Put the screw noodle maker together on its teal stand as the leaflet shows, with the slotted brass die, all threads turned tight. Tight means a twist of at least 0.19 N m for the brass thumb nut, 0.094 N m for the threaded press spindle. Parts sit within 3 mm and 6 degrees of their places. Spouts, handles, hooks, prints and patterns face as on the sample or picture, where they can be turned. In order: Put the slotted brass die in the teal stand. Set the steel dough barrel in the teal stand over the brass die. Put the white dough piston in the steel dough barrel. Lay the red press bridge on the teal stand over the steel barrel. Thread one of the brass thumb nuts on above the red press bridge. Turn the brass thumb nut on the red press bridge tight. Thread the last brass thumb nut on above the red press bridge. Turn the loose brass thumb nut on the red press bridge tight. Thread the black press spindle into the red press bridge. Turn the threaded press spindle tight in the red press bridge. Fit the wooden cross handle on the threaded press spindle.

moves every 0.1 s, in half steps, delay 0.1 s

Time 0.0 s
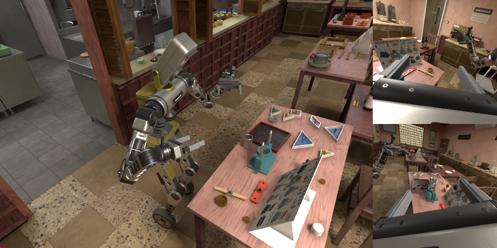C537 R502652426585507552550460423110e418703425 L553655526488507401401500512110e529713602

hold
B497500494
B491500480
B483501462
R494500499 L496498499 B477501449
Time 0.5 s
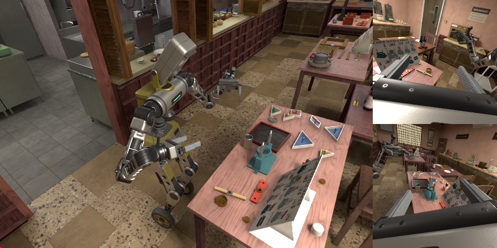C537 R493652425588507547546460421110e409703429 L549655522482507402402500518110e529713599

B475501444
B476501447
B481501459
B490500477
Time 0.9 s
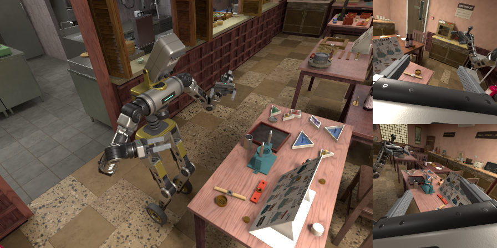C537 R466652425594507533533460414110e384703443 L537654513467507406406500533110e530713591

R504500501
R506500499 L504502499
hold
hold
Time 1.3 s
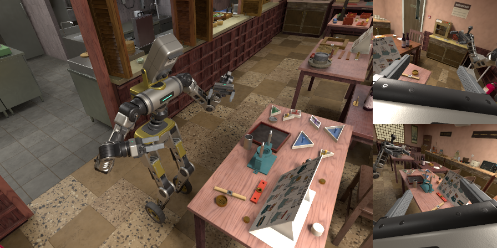C537 R465652426594507532532460414110e383703444 L537655512466507406406500534110e530713591

hold
hold
L498514483502498498462
L495528464504494499500
L496544444509490498500
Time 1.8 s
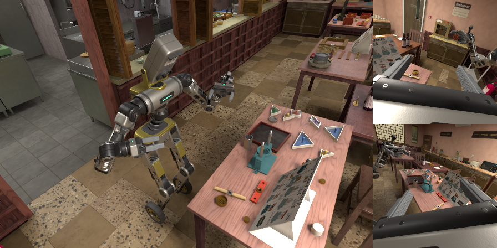C537 R465652426594507532532460414110e383703444 L536657509467508406406500533075e529714590

L495558429511488496500
L493566421513484495500
L493570417517482496500e486514468
L494570415519480496500
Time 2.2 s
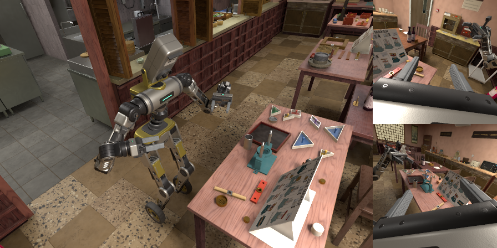C537 R465652426595507532532460414110e383703444 L535669494477518404403500523072e526716585

L494570415519478496500
L495572417519478498500
L495572417521478498500
L493570417521478498500
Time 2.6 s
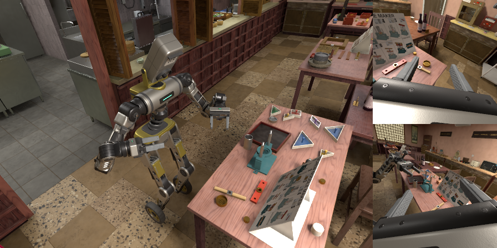C537 R465652426595507532532460414110e383703444 L533685475492532405400499508072e523719574

L493570417521478498500e469512426
L495572417522476501500
L495572417522476503500
L495568421520478502500
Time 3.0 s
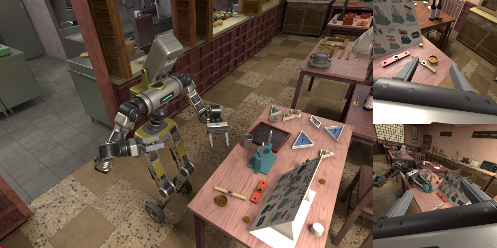C537 R465652426595507532532460414110e383703444 L532701457507547412400500491072e516720559

L492564423518480502500e506478444
L491564420518482504500e575442457
L495570421518480504500e599418450
L500574424518480504500e563422434
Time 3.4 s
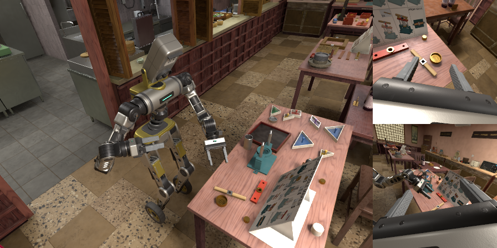C537 R465652426595507532532460414110e383703444 L530715439518558421403500477072e527710547

L500572424517480506500e515438421
L499568430513484505500e484454423
L499564440511488504500e474462433
L501554455507492504500e478468448
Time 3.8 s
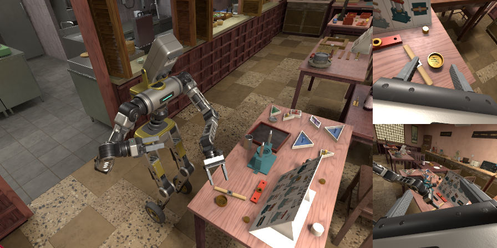C537 R465652426595507532532460414110e383703444 L529731424526567431406500465072e526699531

L504542470e487476465
L505524485e496486483
L503508495500498500500
hold
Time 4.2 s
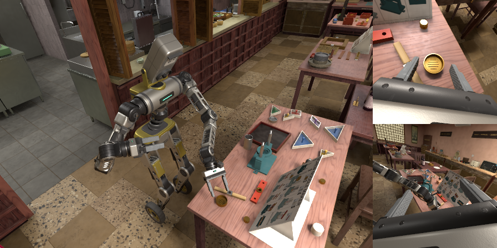C537 R465652426594507532532460414110e383703444 L530738418527569433407500463072e524696526

hold
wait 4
L502502500
hold
hold
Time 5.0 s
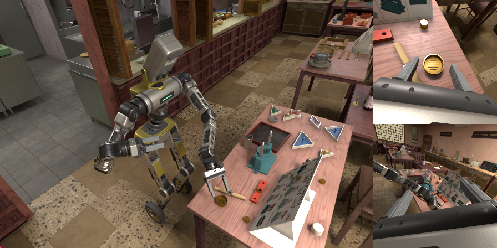C537 R465652426594507532532460414110e383703444 L530738418528569433407500462072e524696526

hold
L502510492e500490492
L503524486e497482485
L503530484e490482479
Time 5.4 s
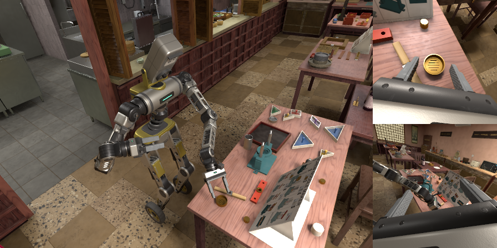C537 R465652426594507532532460414110e383703444 L530742416528569434407500462072e524694524

L503530484e486484479
L505526487e486488481
L504518491e487492485
L503510497
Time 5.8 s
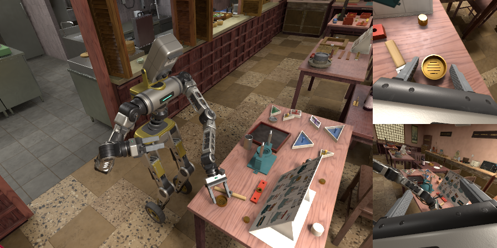C537 R465652426594507532532460414110e383703444 L531747414528569433408500462072e521691520

L500504498
L500502500
L500500500500500500460
L500500500500500500460
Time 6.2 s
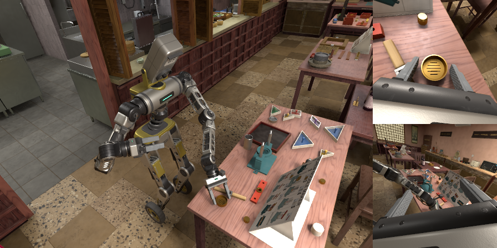C537 R465652426594507532532460414110e383703444 L531747413527569433407500462058e520691520

L500500500500500500460
L500500500500500500490
L500500500500500500490
L500500500500500500490
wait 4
L500480500e516486501
L505458505e535476508
L523446525500498500500e558480527
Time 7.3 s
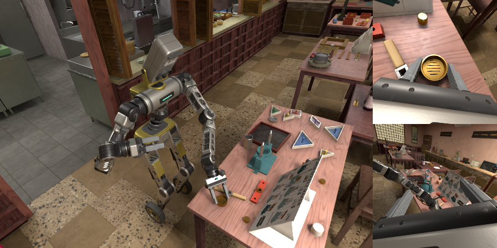C537 R465652426594507532532460414110e383703444 L531744414528569433407500462058e524688521

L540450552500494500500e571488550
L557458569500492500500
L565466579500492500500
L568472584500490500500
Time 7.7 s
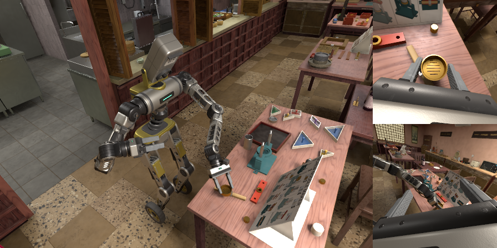C537 R465652426594507532532460414110e383703444 L541735426530570435409501458058e539687534

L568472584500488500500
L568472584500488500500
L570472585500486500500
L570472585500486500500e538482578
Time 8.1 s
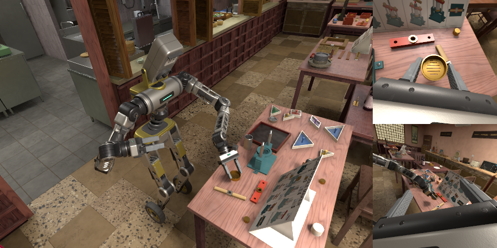C537 R465652426594507532532460414110e383703444 L555729444536570438413501451058e550685551

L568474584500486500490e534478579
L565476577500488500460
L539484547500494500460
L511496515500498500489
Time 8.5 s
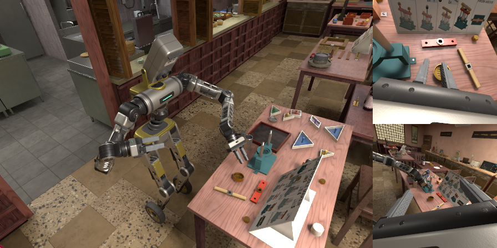C537 R465652426594507532532460414110e383703444 L570723461542569441418500443000e555681566

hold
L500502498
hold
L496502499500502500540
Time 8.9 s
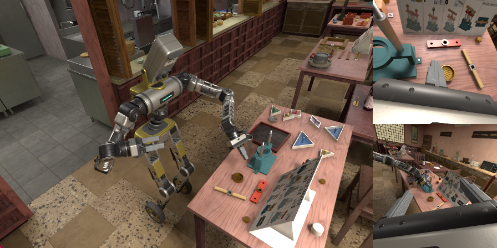C537 R465652426594507532532460414110e383703444 L570723462542569441418500442000e555681566

L487508495498508500540
L477516491498516500540
L472522488497524497540
L470526487495530497540
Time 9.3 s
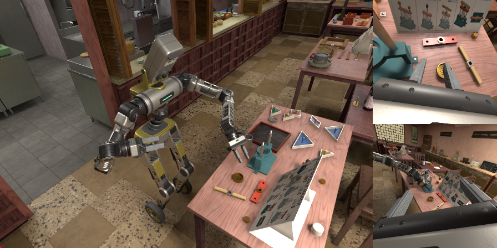C537 R465652426594507532532460414110e383703444 L566726460535568436412500452070e555683567

L470528485494534499500
L471530483496534499500
L475530484496530499500
L481530484496524499500
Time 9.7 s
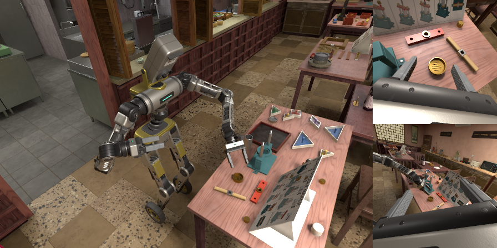C537 R465652426594507532532460414110e383703444 L559732456519565427403500475080e554684568

L489532483498514500500
L493528486498506500500
L495516493
L500504500500500500500
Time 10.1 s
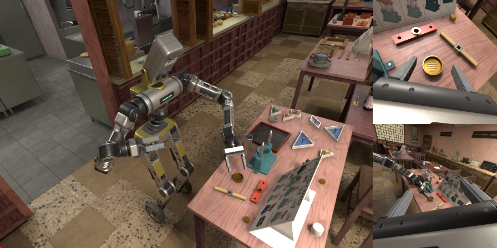C537 R465652426594507532532460414110e383703444 L558738454514564425402500481080e553686566

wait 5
L498500500
hold
hold
hold
L501512494
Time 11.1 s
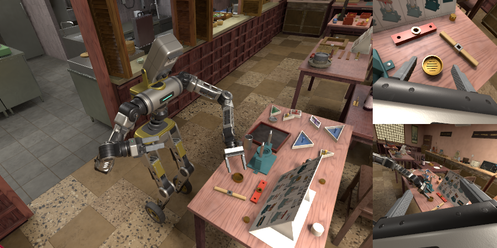C537 R465652426594507532532460414110e383703444 L557738454514564425402500481080e553686566

L503524488
L501532484e492508478
L503532484
L503526486
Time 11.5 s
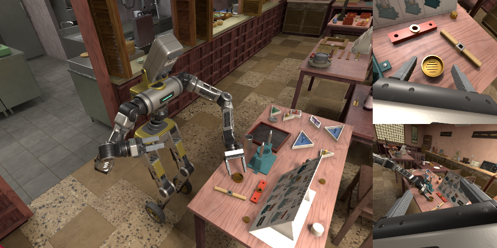C537 R465652426594507532532460414110e383703444 L558743451514564425402500482080e552688561

L502522490
L501512494
hold
hold
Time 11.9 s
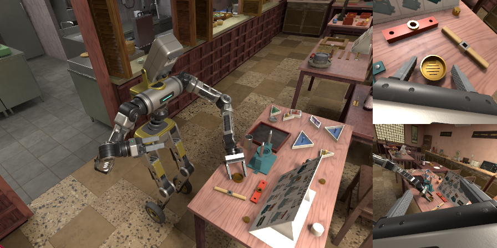C537 R465652426594507532532460414110e383703444 L558747449514564425402500481080e551689559

L500500500500500500460
L500500500500500500460
L500500500500500500460
L500500500500500500490
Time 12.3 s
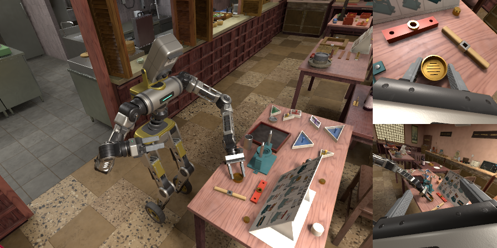C537 R465652426594507532532460414110e383703444 L558747449514564425402500481058e550689559

L500500500500500500490
L500500500500500500490
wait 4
L498480502
L500456502
L512430511500494500500
L523416525500486500500e522466531
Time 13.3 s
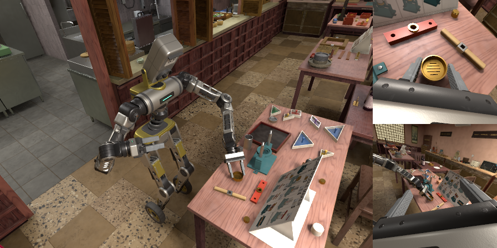C537 R465652426594507532532460414110e383703444 L558741450515564425402500481058e553686562

L534414540500478500500e521466543
L546420553498474500500e518470549
L557436566498472500500
L564452573500470500500
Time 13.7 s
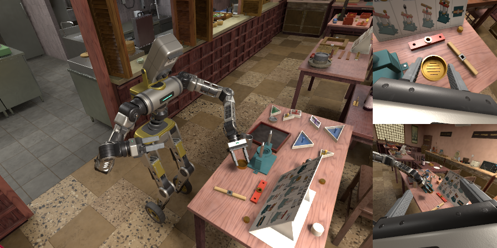C537 R465652426594507532532460414110e383703444 L567723460527564428407500464058e557679573

L567466578500468500500
L571476579500470500500
L579490572500472500500e500484547
L584500557500474500500e501484533
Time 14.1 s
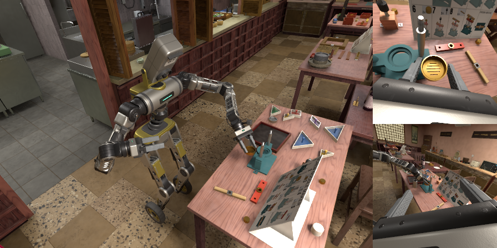C537 R465652426594507532532460414110e383703444 L582716477543564436417500444058e557676585

L580512527500482500500
L567520502500490500500
L548520486
L532516484
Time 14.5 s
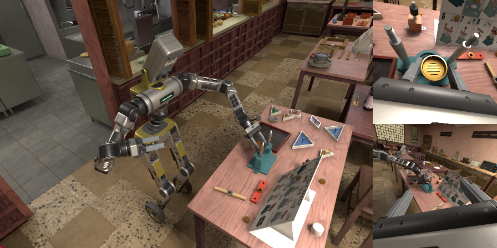C537 R465652426594507532532460414110e383703444 L598720481550564442424500435058e557676583

L514510491
hold
hold
L498498500
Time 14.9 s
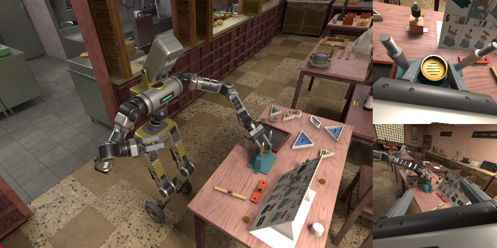C537 R465652426594507532532460414110e383703444 L601721480550564442424500435058e557677581

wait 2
L500500500
L500504500
L500506500
L500508502
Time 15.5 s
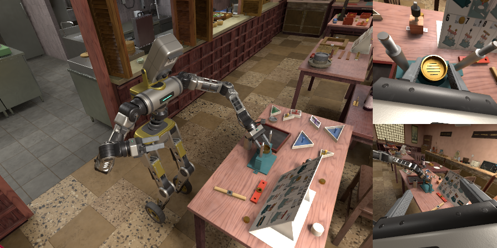C537 R465652426594507532532460414110e383703444 L601722480550564442424500435058e557677581

L500508502
L502508500
L500506500
L500506500
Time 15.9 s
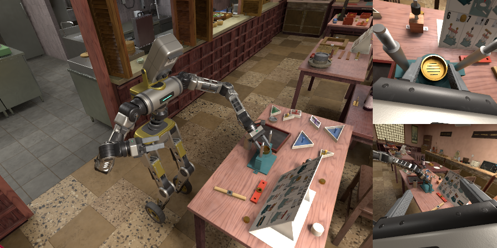C537 R465652426594507532532460414110e383703444 L601724480550564442424500435058e557678581

L500504500
hold
hold
L500502500500500500510
L500502500500500500507
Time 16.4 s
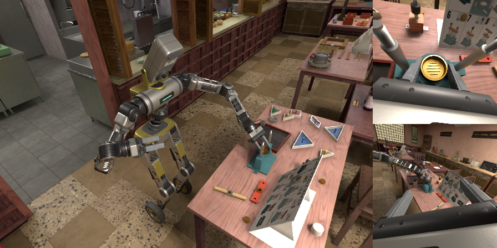C537 R465652426594507532532460414110e383703444 L601725480550564442424500435060e557678581

hold
hold
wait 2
L489488512
L478474526
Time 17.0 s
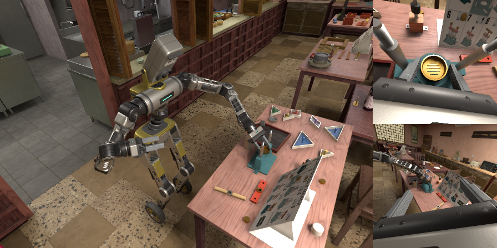C537 R465652426594507532532460414110e383703444 L601725480550564442424500435065e557678582

L466462542
L460456555500500500508
L456462570498500500500e489472579
L458478583497502497500e480468592
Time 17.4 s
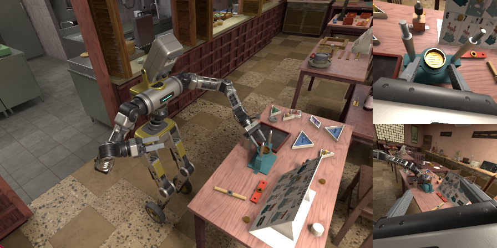C537 R465652426594507532532460414110e383703444 L593716490550564442424500435073e555674596

L462494592495504495500
L464506590495506497500
L471516580497504497500
L480526565497502497500
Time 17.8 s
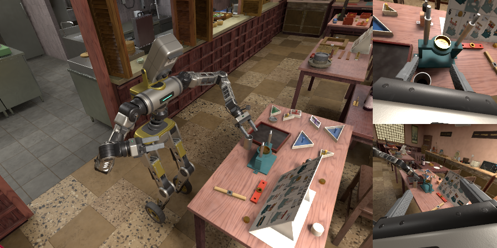C537 R465652426594507532532460414110e383703444 L585715510550560438422500437073e548668616

L490534539
L499536516500502500500
L503524503
L502508500
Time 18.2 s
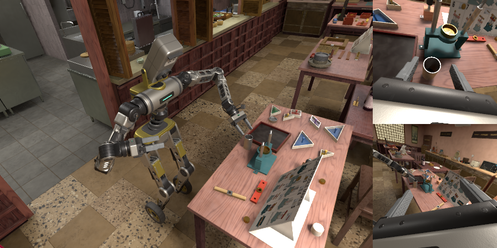C537 R465652426594507532532460414110e383703444 L583722517550559437422500438073e545668620

hold
hold
L505514495
L508530490
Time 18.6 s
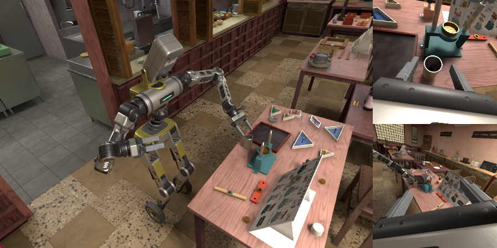C537 R465652426594507532532460414110e383703444 L584724517550559437422500438073e545668619

L509540486e499542484
L511542486e490556488
L510540490e488552489
L508528491e491536492
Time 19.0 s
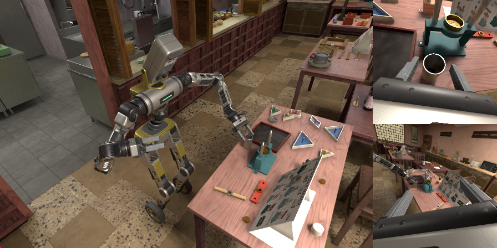C537 R465652426594507532532460414110e383703444 L586732514550559437422500438073e544678616

L505514495e495520495
hold
hold
L498500500500500500460
L500500500500500500460
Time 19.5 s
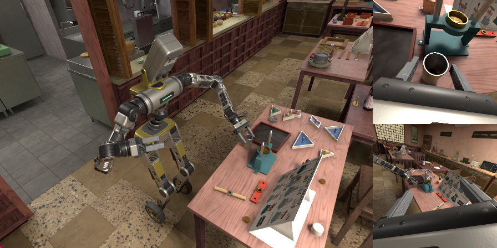C537 R465652426594507532532460414110e383703444 L587734513550559437422500438073e544681615

L500500500500500500460
L498500500500500500460
L498500500500500500490
L500500500500500500490
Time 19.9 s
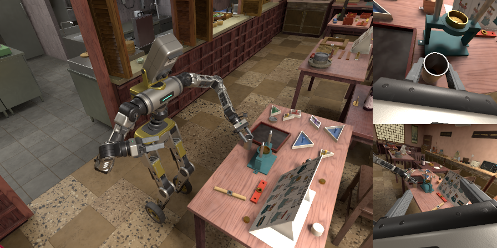C537 R465652426594507532532460414110e383703444 L587734513550559437422500438050e544681615

L500500500500500500490
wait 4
L498482500
L498462498
L503438484
L504426470498502500500
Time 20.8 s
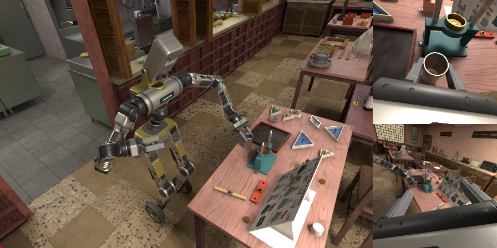C537 R465652426594507532532460414110e383703444 L587729513550559437422500438050e545678615

L506422452498504500500
L509424439500506500500
L512426433500508500500e530498445
L515432432498508498500e531492443
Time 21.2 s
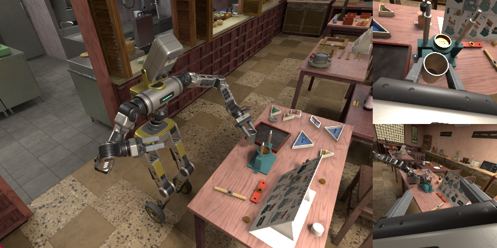C537 R465652426595507532532460414110e383703444 L589711500547560435419500441050e550677607

L525446430498506498500
L536462428498506500500
L540484439
L539500453
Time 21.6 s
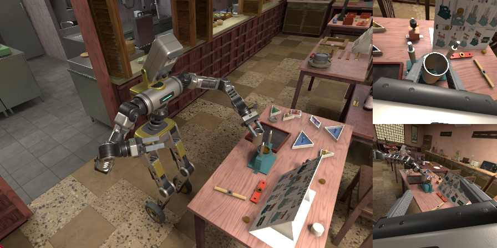C537 R465652426595507532532460414110e383703444 L595703486545559433417500445050e555678592

L533510468
L525512481
L512508492
hold
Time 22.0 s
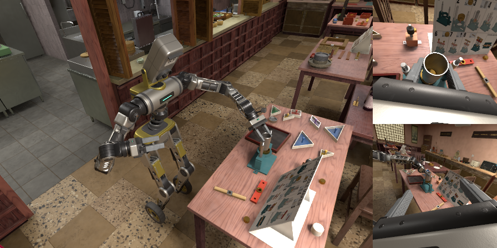C537 R465652426594507532532460414110e383703444 L601705480545559433417500445050e556679586

hold
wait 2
L500500500
L500502500
L500506500
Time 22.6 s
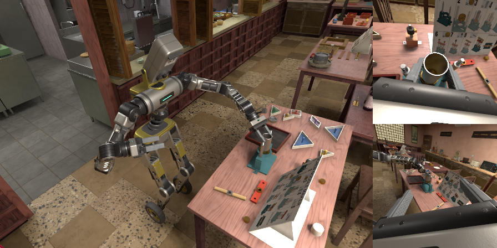C537 R465652426594507532532460414110e383703444 L601705480545559433417500444050e556679586

L500508502
L498510502
L500510500
L500510500
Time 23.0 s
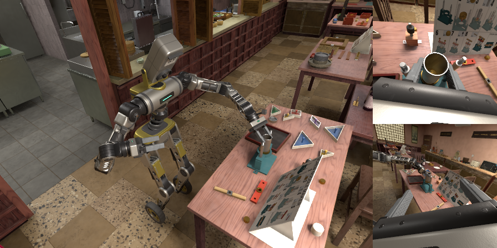C537 R465652426594507532532460414110e383703444 L601708480545559433417500444050e556680586

L500508500
L498508500
L498508500
L500508502
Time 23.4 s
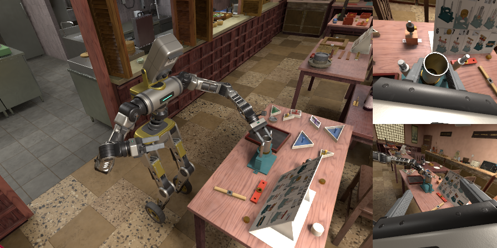C537 R465652426594507532532460414110e383703444 L601710480545559433417500444050e555681586

hold
hold
hold
L500502500500500500510
hold
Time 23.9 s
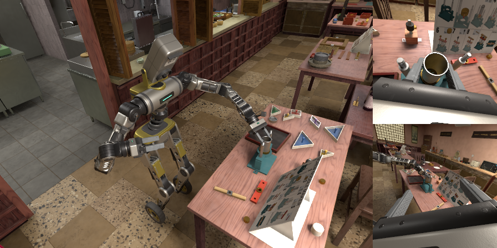C537 R465652426594507532532460414110e383703444 L601711480545559432417500444050e555681586

hold
hold
hold
hold
L492488509
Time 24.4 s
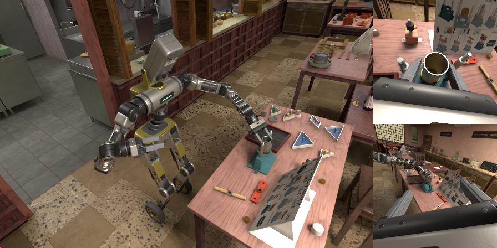C537 R465652426594507532532460414110e383703444 L601711480545558432417500444060e555681586

L485474521
L478458534
L472450545
L465450558502500500500
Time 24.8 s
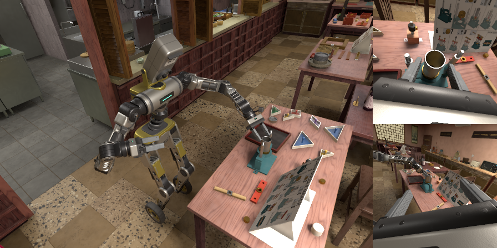C537 R465652426594507532532460414110e383703444 L597703487545558432417500444060e555678594

L461456569
L457466575502498502500e482460576
L456474579
L458478579503498503500
